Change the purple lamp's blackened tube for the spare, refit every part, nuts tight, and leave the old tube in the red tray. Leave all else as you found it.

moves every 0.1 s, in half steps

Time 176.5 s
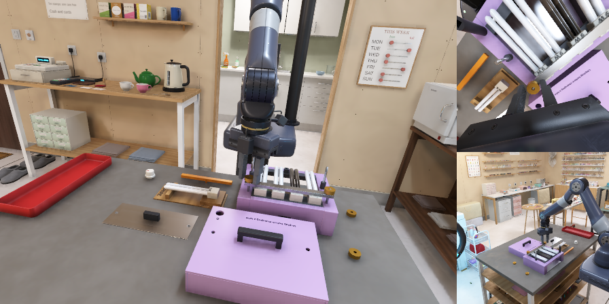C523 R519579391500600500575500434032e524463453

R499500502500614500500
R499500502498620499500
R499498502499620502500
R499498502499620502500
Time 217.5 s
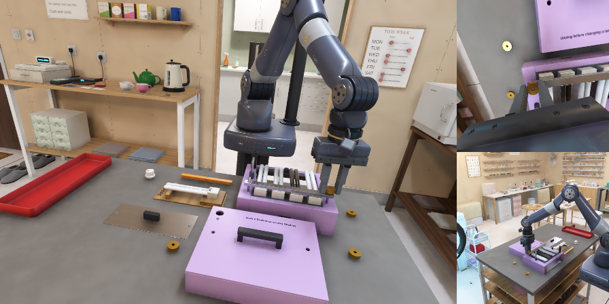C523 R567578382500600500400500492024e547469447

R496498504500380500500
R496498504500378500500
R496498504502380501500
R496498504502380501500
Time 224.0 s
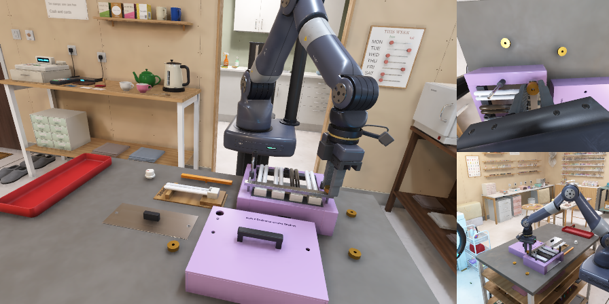C523 R567578383500600500517499401025e547469447

R496498503502380501500
R496498503500380500500
R496498503500380500500
R496498503500390500500
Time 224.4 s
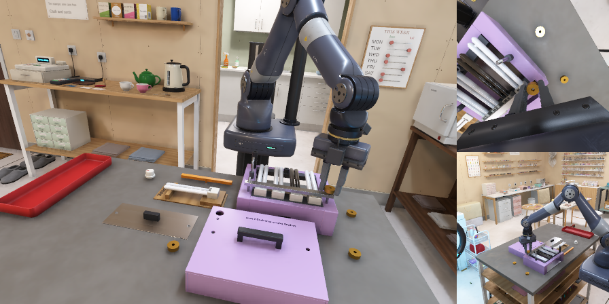C523 R567578383500600500587500451025e547469447

R497498501500428500500
hold
hold
hold
R497496501
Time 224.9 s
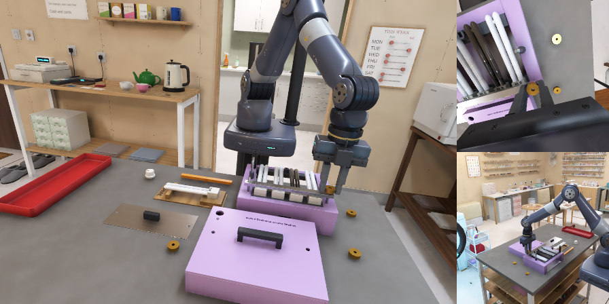C523 R567578383500600500598500481025e547469447

R497492501
R497490501
R497488501
R497490501
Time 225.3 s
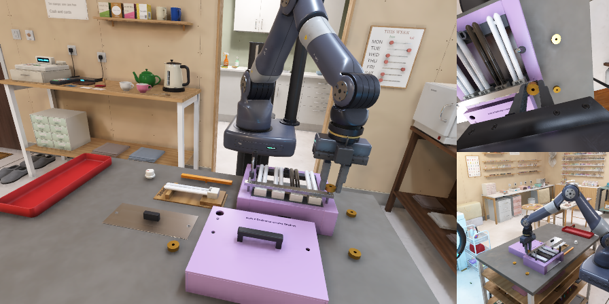C523 R567577383500600500598500481025e546469448

hold
hold
R497480501
R499466502498502499500
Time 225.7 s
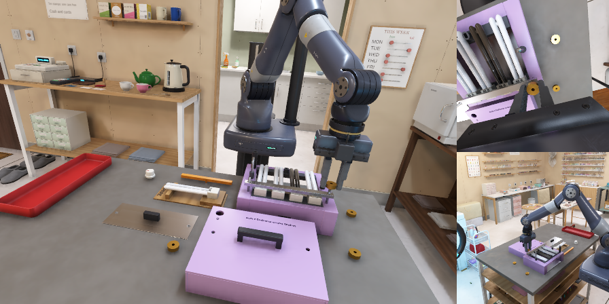C523 R567575383500600500598500481025e546468448

R507464499498518499500
R519476498500540500500
R533492492500564500500
R540510491500582500500
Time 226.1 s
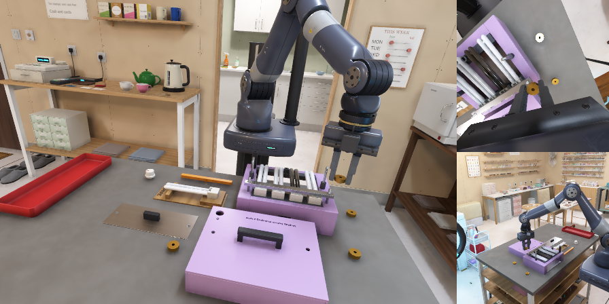C523 R572570381500600500585500447025e548467450

R544526489500592500500
R544536489500594500500
R544548489500594500500
R544558489498592499500
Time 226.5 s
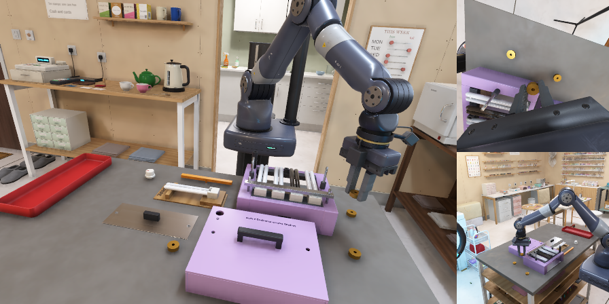C523 R582580378500600500531500405025e554474444

R539570490498584499500
R532578494498572499500
R521576497500550500500
R513568497500530500500
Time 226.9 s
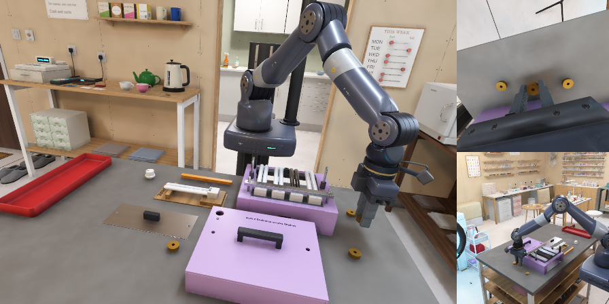C523 R588596377500600500486500401025e560485438

R503550499
R499534502498504499500
R499514502
hold
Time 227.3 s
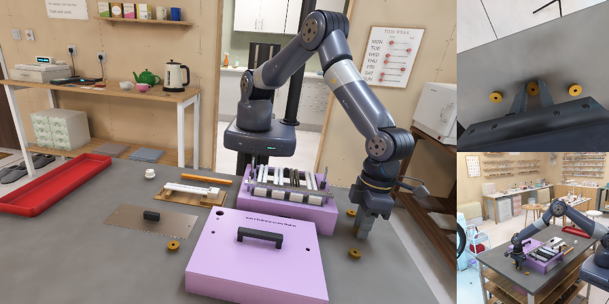C523 R589603376500600500482500402025e561490435

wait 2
R498500504
R498502504
R499504502
R497504501
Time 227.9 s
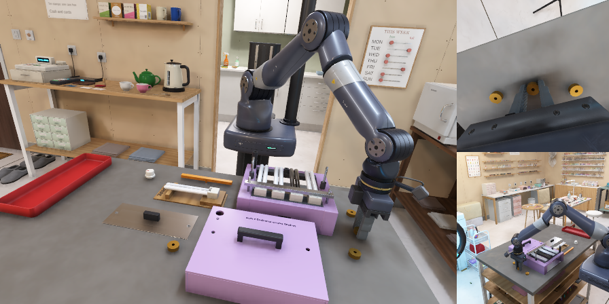C523 R589603377500600500482500402025e561490435

R497502501
R499502502
R499504502
R499498502
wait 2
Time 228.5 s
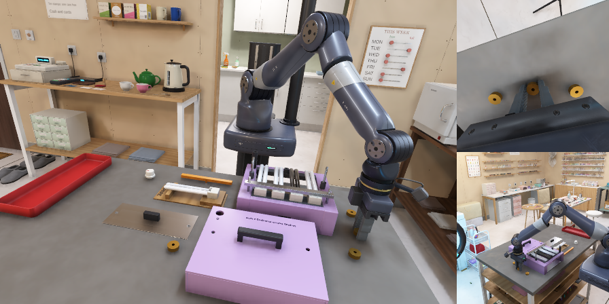C523 R589604376500600500482500402025e561490435

hold
hold
hold
R499498502500500500510
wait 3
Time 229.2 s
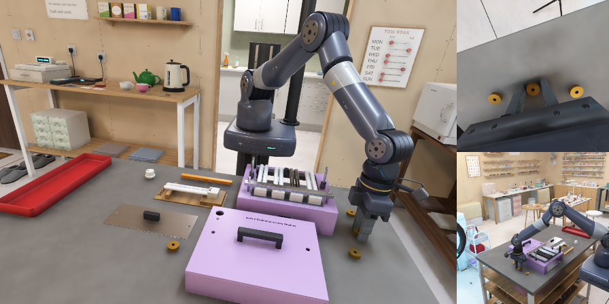C523 R589604376500600500482500402035e561490435

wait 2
R498478504
R496456503500500500503
R491430504
R481414506
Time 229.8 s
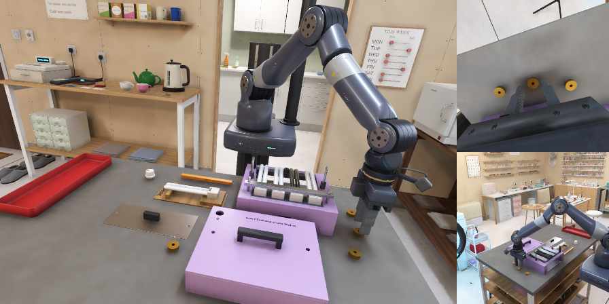C523 R588596377500600500482500402038e560485437

R463408511
R446414513
R433424518
R425434520
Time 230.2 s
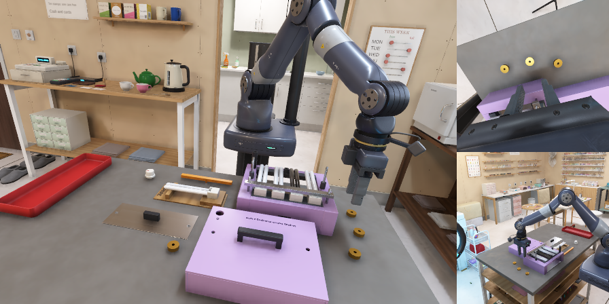C523 R578578379500600500482500402038e552473445

R418442521
R413446521
R410452522
R412458523
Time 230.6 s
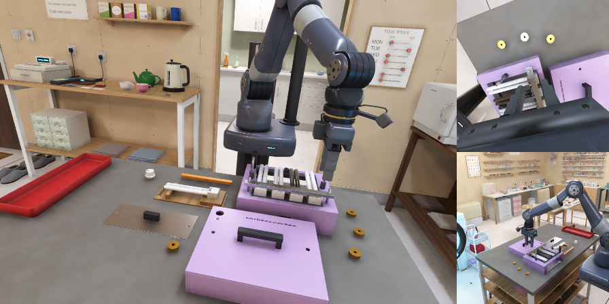C523 R559566383500600500482500402038e542463453

R419464522
R430468518
R446476513
R466484510
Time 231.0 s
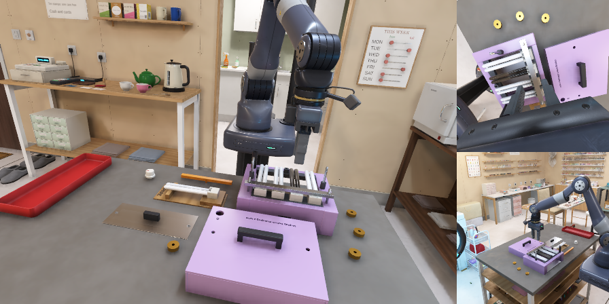C523 R544560387500600500482500402038e535459459

R484492505
hold
hold
hold
hold
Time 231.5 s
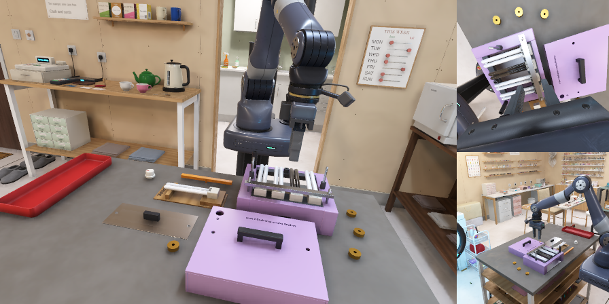C523 R543559387500600500482500402038e534458460

R499516502
R499536502
R499554502
R499566502
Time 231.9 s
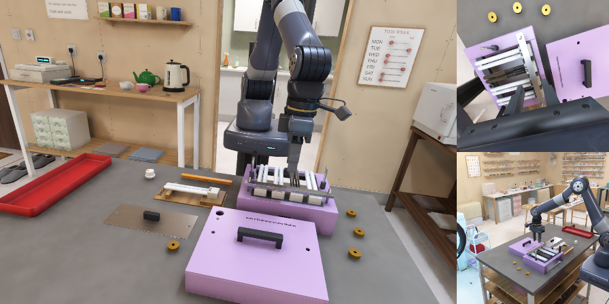C523 R543568387500600500482500402038e534460456

R500566500
R499562502
R499548502
R498532504
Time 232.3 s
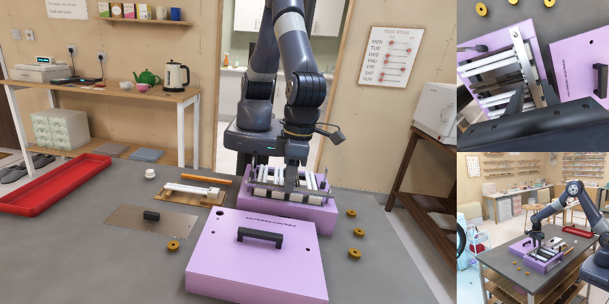C523 R543580387500600500482500402038e535465450

R499516502
hold
R499498502
R499498502500500500470
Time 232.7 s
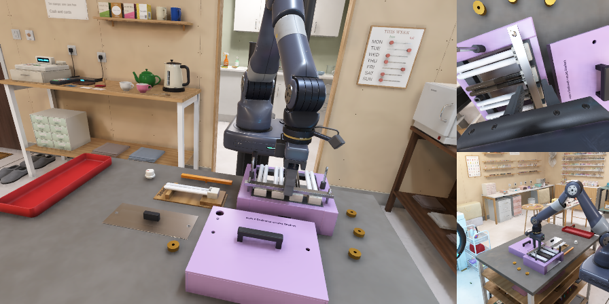C523 R543581387500600500482500402038e535466449

hold
R499498502
hold
hold
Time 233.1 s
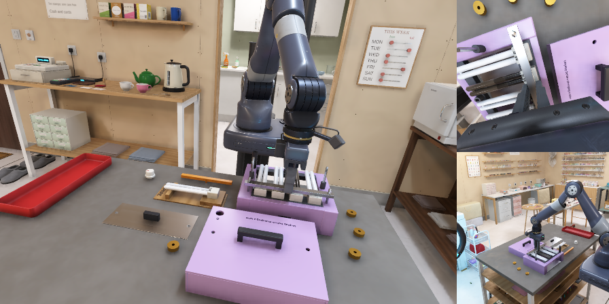C523 R543581387500600500482500402015e535466449

hold
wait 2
R499478502
R497456501
R496446500
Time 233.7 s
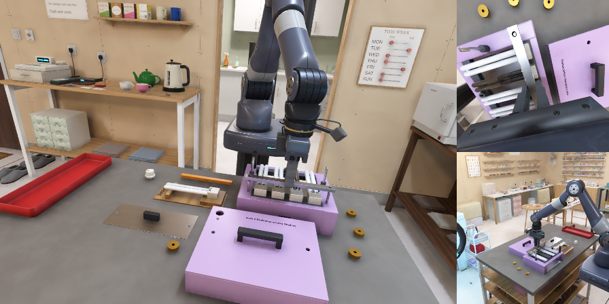C523 R543575387500600500482500402015e535464451

R489450490
R476476468
R460506446
R450536434
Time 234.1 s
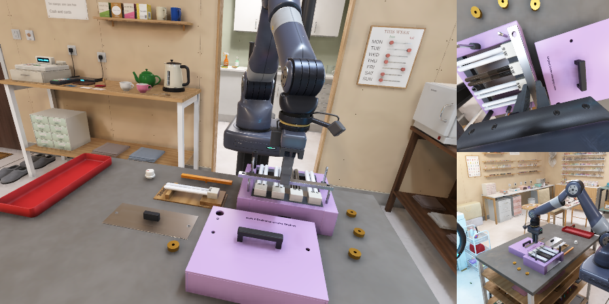C523 R537573378500600500482500402015e533466449

R448552431
R456562442
R466564456498500499500
R480554477
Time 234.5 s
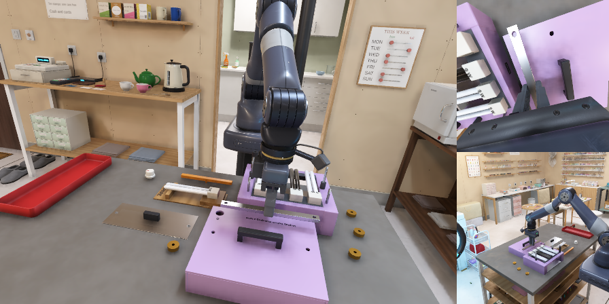C523 R528586366500600501482501402015e528478436

R492538494
R499518502
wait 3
R499498502
R499500502
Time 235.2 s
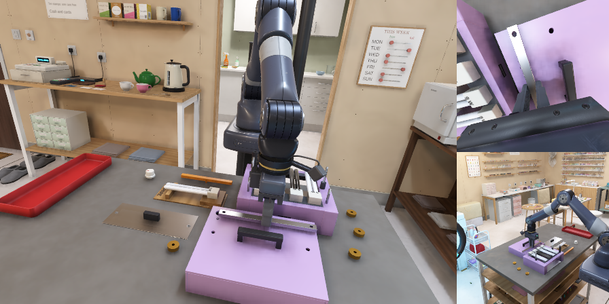C523 R528590366500600500482500402015e528481434

R499504502
R499504502
R499504502
R498504504
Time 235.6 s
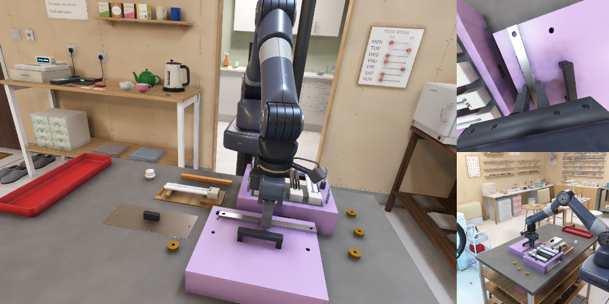C523 R528591366500600500482500402015e528482433

R500504504
R499498502500500500500
hold
hold
hold
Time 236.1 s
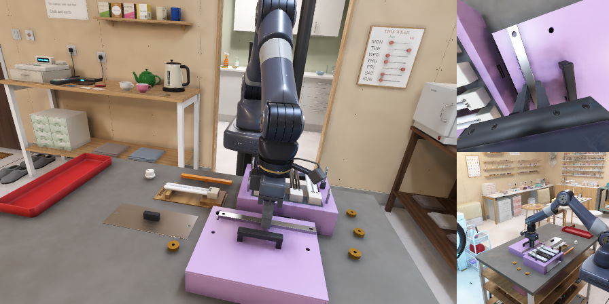C523 R528591366500600500482500402015e528482433

hold
hold
R500498504500500500523
hold
hold
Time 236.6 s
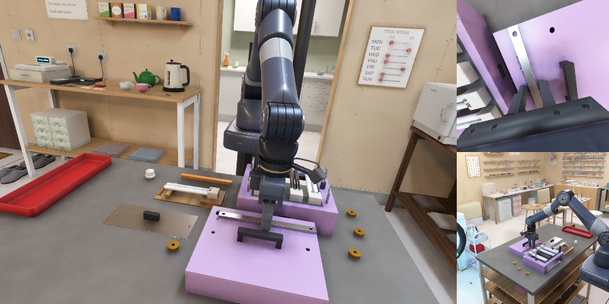C523 R528591366500600500482500402033e528482433

hold
hold
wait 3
R499480502
R501462503500502500496
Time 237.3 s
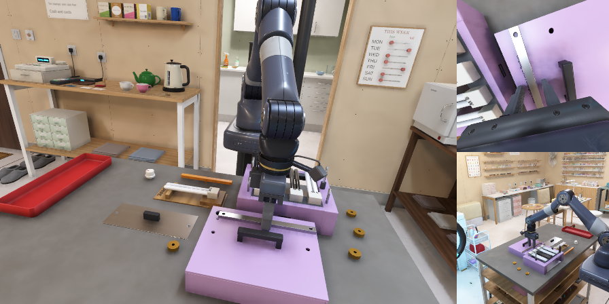C523 R528590366500600500482500402038e528481434

R506454510500516500500
R513456518500536500500
R526460529500560500500
R537466537500582500500
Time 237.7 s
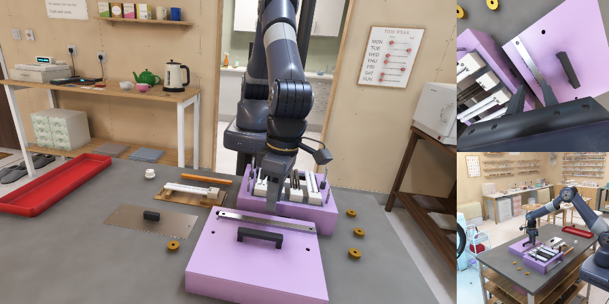C523 R532580370500600500451500413034e530475439

R541472543500592500500
R543478544500596500500
R541480543500596500500
R541482543500594500500
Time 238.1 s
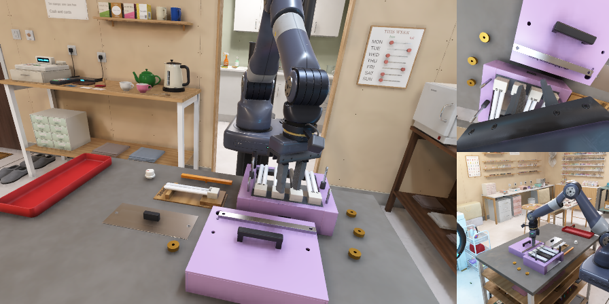C523 R541576379500600500406500466034e534468446

R536484539500586500500
R530488533500572500500
R521488524500552500500
R514490516500534500500
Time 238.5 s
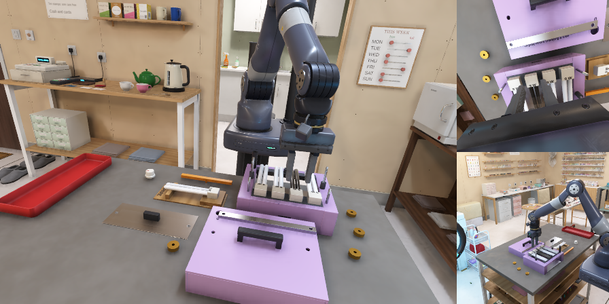C523 R548573385500600500401500513034e537464451

R504494509500518500500
hold
R499498502
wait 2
R499516502
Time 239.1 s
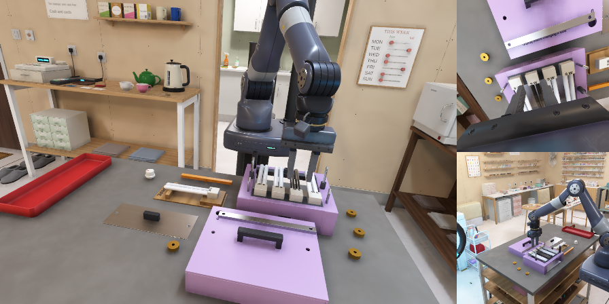C523 R548573386500600500402500518034e537463452

R499532502
R499536502
R499528502
R499516502
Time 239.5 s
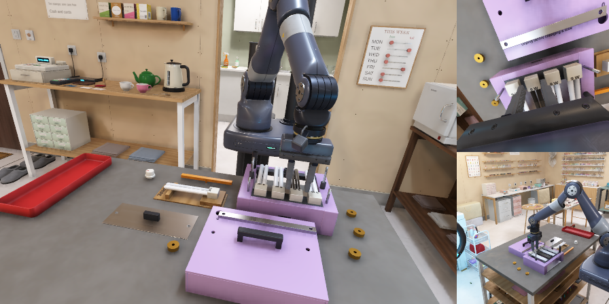C523 R548580386500600501402500518034e538466449

R499504502
hold
hold
R499500502
R498502504
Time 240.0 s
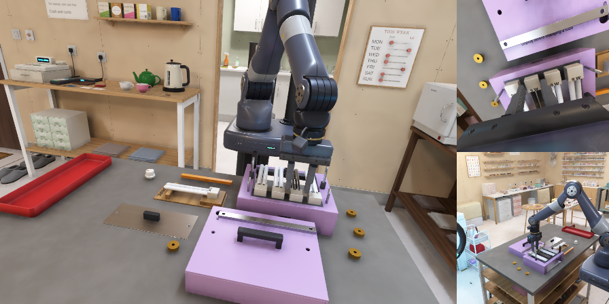C523 R548581386500600500402500518034e538467448

R498506504
R498508504
R499510502
R499510502
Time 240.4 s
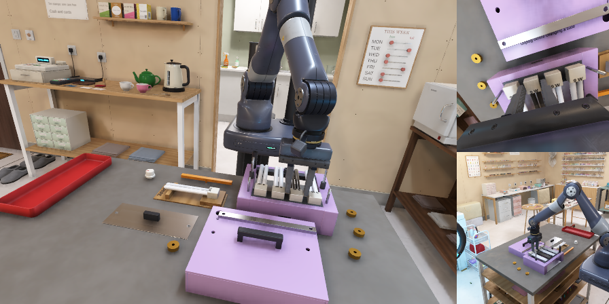C523 R548583386500600500402500518034e538467448

R499510502
R499510502
R499508502
R499504502
